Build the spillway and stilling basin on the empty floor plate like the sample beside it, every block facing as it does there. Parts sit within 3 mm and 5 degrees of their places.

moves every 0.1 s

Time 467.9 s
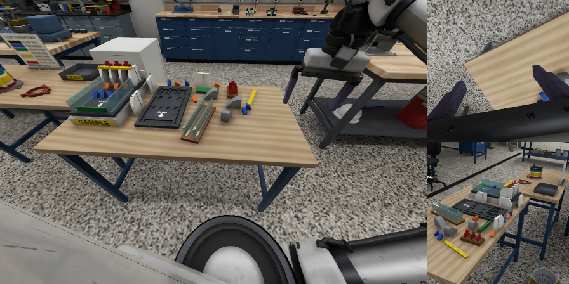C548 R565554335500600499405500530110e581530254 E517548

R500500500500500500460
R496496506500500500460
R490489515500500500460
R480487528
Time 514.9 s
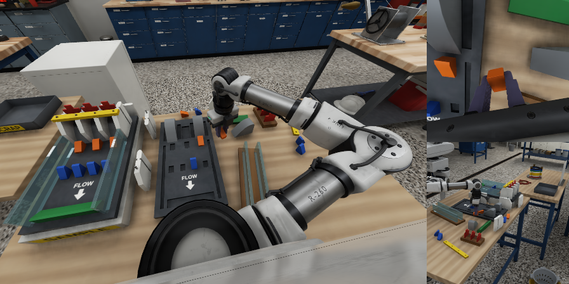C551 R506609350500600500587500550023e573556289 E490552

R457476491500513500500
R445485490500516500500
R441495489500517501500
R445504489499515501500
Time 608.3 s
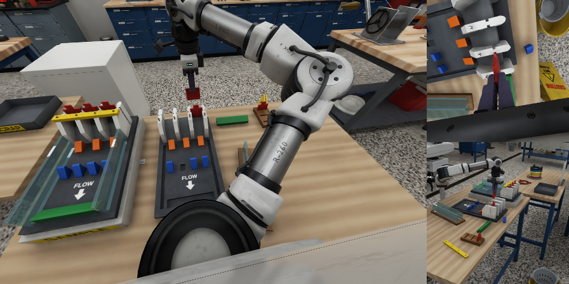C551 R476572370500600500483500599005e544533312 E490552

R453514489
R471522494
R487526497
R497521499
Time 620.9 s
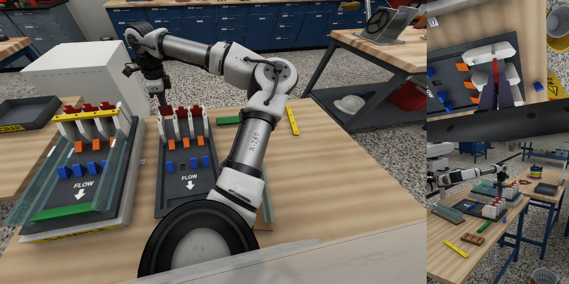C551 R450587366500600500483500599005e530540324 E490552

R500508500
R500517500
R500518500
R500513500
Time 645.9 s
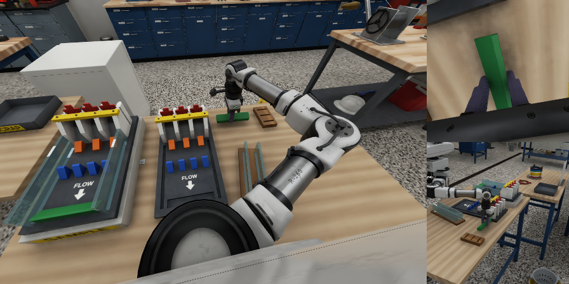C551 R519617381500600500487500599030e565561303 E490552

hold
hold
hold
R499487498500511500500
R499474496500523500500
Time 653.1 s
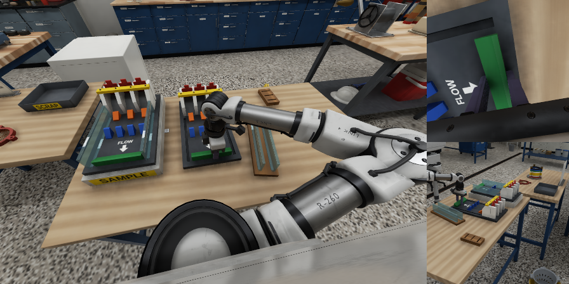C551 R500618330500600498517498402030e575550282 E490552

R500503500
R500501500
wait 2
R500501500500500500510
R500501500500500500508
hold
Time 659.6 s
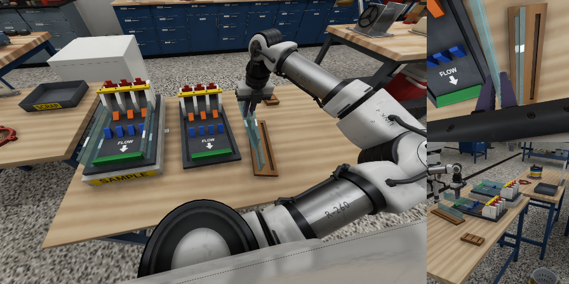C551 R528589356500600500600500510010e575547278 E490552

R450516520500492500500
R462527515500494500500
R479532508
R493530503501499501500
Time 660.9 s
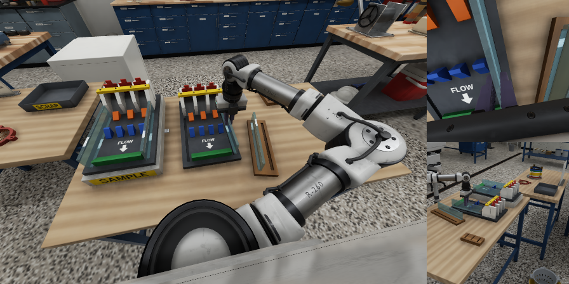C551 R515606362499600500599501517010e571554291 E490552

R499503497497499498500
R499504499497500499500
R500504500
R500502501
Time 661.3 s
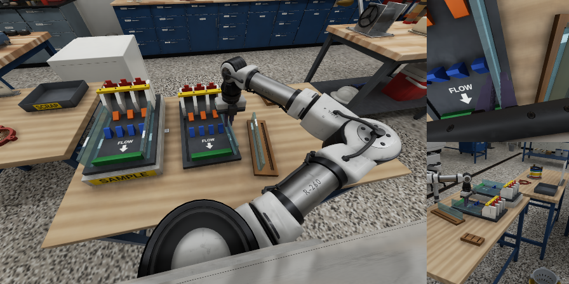C551 R515608361501600496598500517010e570555293 E490552

hold
R500500502
R500500502
R500502501501500500500
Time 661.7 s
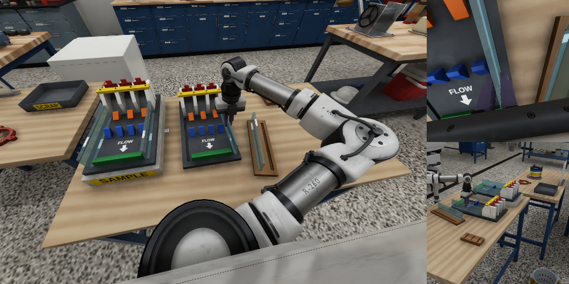C551 R515609362501600496598500518010e570555293 E490552

R500503500502500500500
R500504499502500500500
R500503499502500501500
R500502499
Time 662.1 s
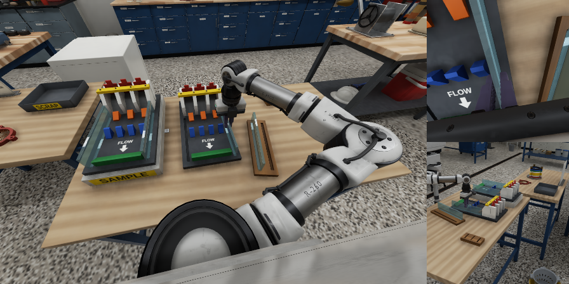C551 R515610362500600500598500517010e571556292 E490552

hold
hold
R500501500499500499510
R500501500499500500508
R500501500499500500500
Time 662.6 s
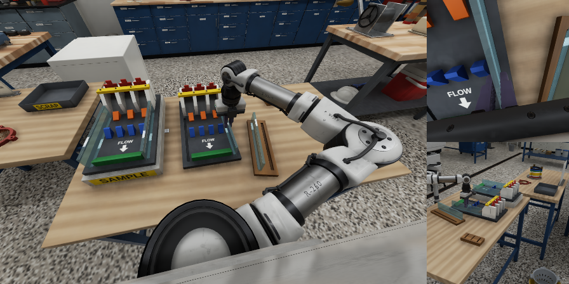C551 R515610362500600500598500517010e571556292 E490552

hold
hold
hold
R500492500
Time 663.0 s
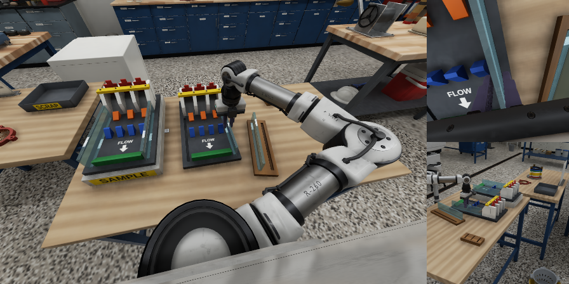C551 R515610362500600499598500517018e571556292 E490552

R500479500
R503463498500502500512
R507450496500505500500
R518448490500507500500
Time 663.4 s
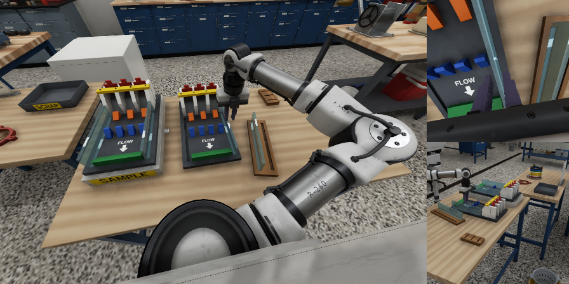C551 R516596361500600499599500514018e570549290 E490552

R534456482500509500500
R545472476500510500500
R549489473500510500500
R545502475500508500500
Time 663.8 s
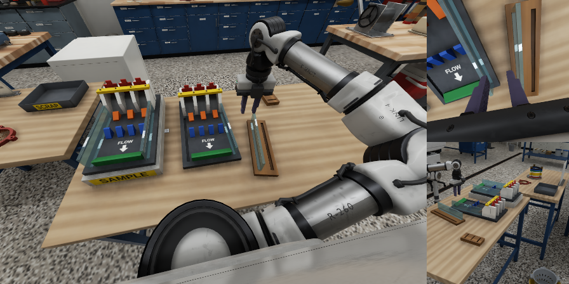C551 R533583351500600500600500500030e575544274 E490552

R537509480500506500500
R524513487
R512515494
R504511499500501500500
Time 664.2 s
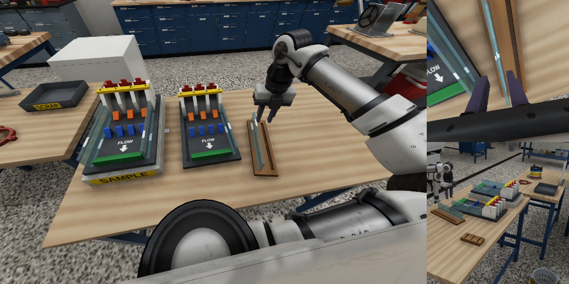C551 R544588345500600500600500495030e579548264 E490552

R500505500500501500500
hold
hold
hold
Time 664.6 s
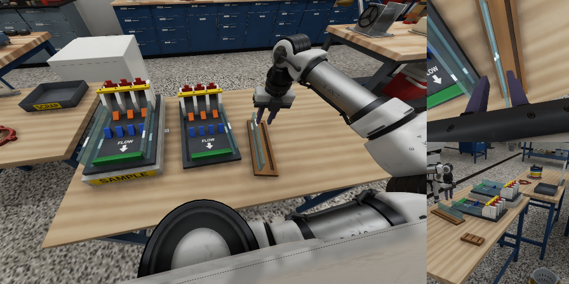C551 R544589345500600500600500494030e579548264 E490552

R500511501
R500522501
R500530501
R500531501
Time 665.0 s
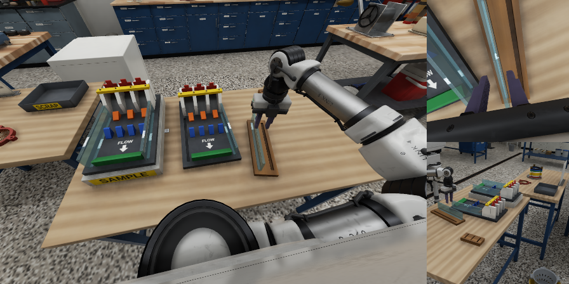C551 R544597345500600500600500494030e580552264 E490552

R500531500
R500528500
R500522500
R500514501
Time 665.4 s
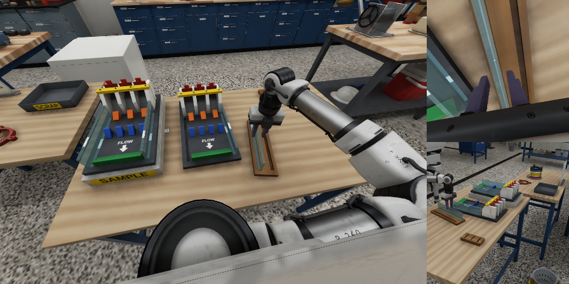C551 R544609345500600500600500494030e582557264 E490552

R500507500
hold
R500500500
R500500500500500500470
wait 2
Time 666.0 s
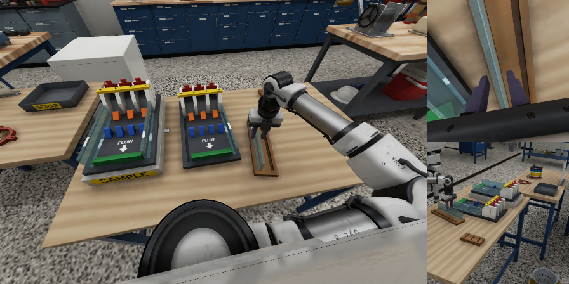C551 R544611345500600500600500494030e582558264 E490552

hold
hold
hold
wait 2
R500499500
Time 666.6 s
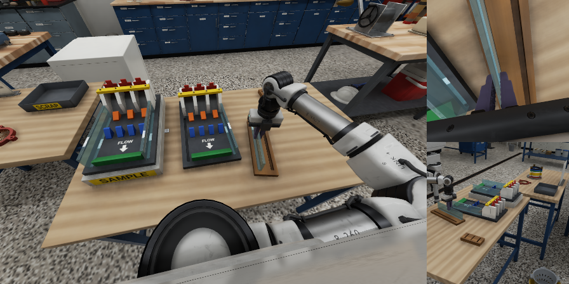C551 R544611345500600500600500494010e582558264 E490552

R500494500
R500488500
R500485500
R500486500
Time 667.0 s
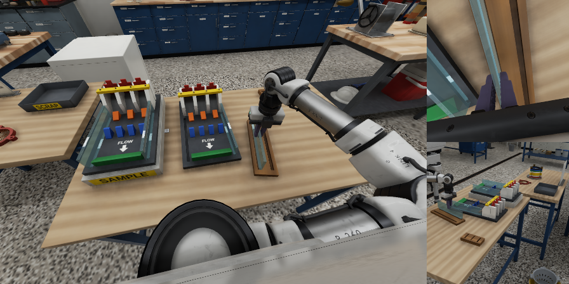C551 R544607345500600500600500494010e581556264 E490552

R500491500
hold
hold
hold
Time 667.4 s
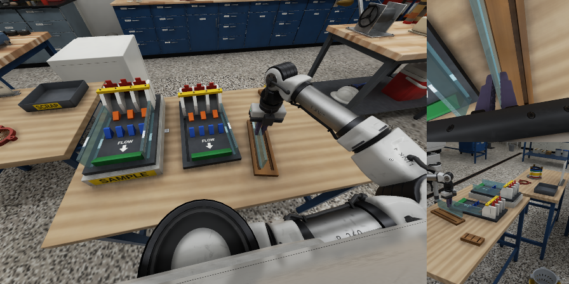C551 R544605345500600500600500494010e581555264 E490552

R500485500
R497471500
R480465501500498500500
R461467504500497500500
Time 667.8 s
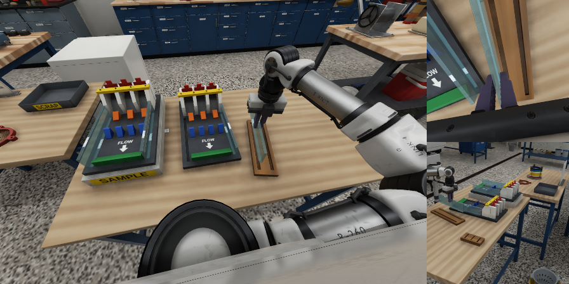C551 R538593346500600500600500496010e580550265 E490552

R446477506500495500500e487485532
R438488506500494500500
R435496506500494500500
R435498506500494500500
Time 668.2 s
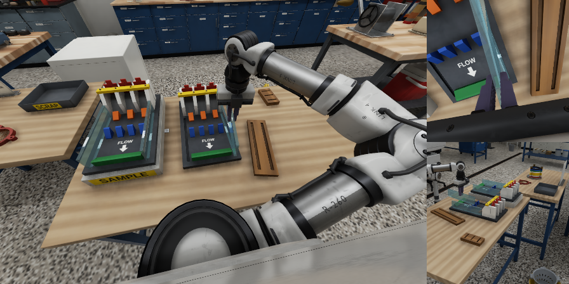C551 R512588349501600500600499504010e573544281 E490552

R435500506500494501500
R434500506500494501500
R435502505500494501500
R437506506500494500500
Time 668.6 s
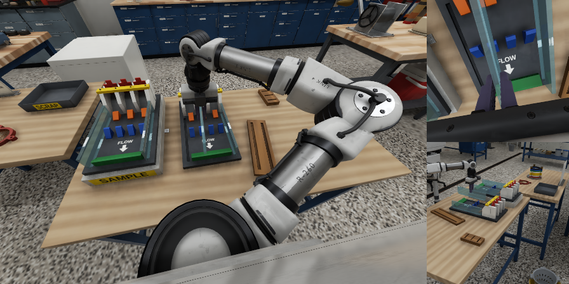C551 R484589352500600500599500513010e560539299 E490552

R445516506500495500500
R455525504500496501500
R474530502
R491531501e498517510
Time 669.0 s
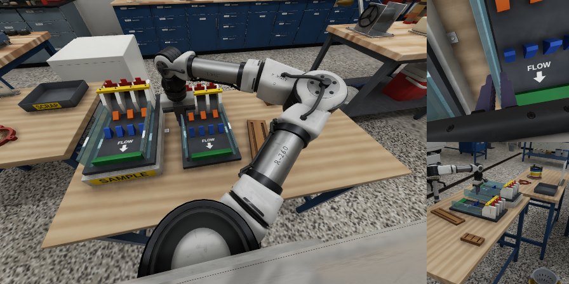C551 R468600354500600499598500517010e549541313 E490552

R500524500
R501515500
R501506500
R501503500
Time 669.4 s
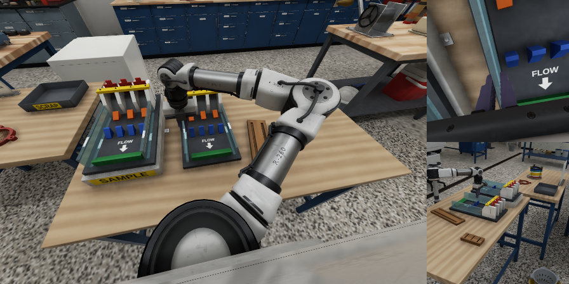C551 R468606354500600500598500517010e549545314 E490552

hold
hold
hold
R500500500499500499500
R500501499498500499500
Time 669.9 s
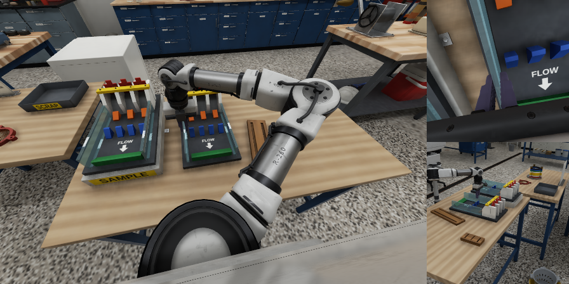C551 R468607354500600499598500517010e549546314 E490552

R500502500498500499500
R500502500498500499500
R500502501
R500501502
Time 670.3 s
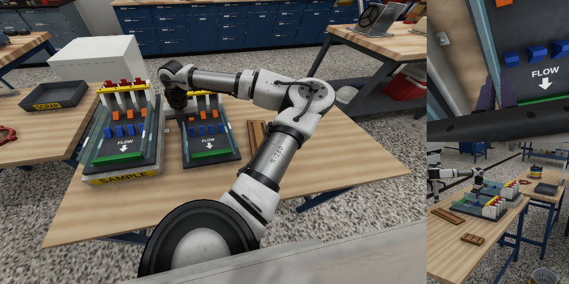C551 R468608354501600496598499517010e548546315 E490552

R500500502
R499500502
R499501501502500501500
R500503500503500501500
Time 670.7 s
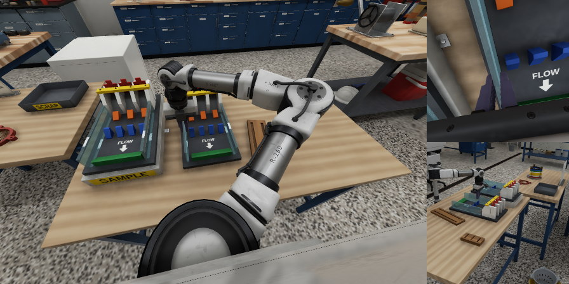C551 R468608354501600497598499517010e548546316 E490552

R501504499
R501504499
R500502500500500500500
R500501500
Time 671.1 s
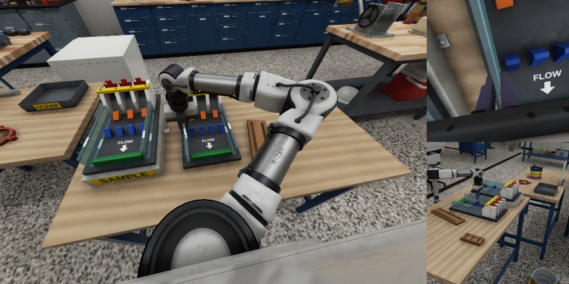C551 R468610354500600500598500517010e549547315 E490552

hold
hold
R500502500499500500510
R500502500499500500508
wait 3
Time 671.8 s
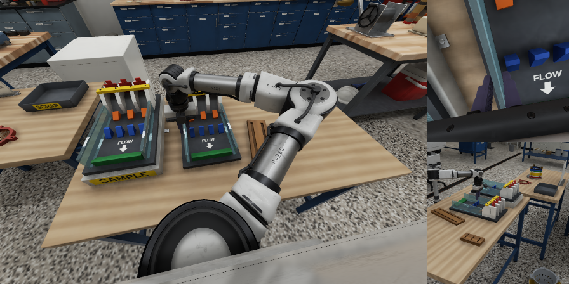C551 R468610354500600500598500517018e549547315 E490552

hold
R500492499
R500478500
R502462500500502500500
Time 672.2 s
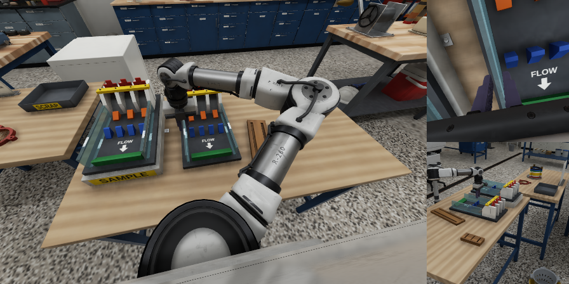C551 R468604354500600499599500517018e549545314 E490552

R505448498500506500500e500479490
R515443495500510500540e506482486
R528445492500512500540e514482477
R541454489500515500540e523483467
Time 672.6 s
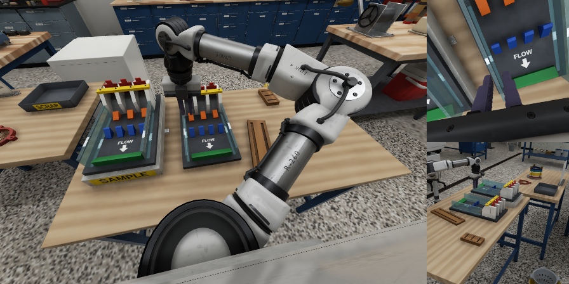C551 R477580351500600500600500502018e552537307 E490552

R551466486500516500540
R559480484500517500540
R563491483500517500536
R563497483499517499500
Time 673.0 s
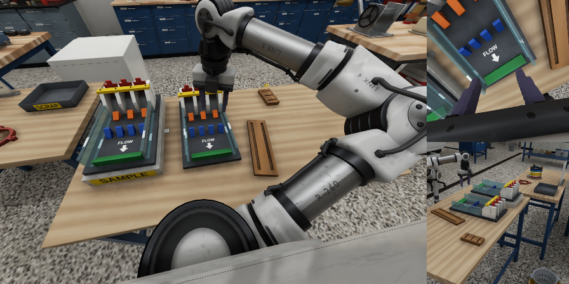C551 R502573344500600500597501477061e566534287 E490552

R562501483499516499500
R558504484500514500500
R551507486500511500500
R539510489500508499500
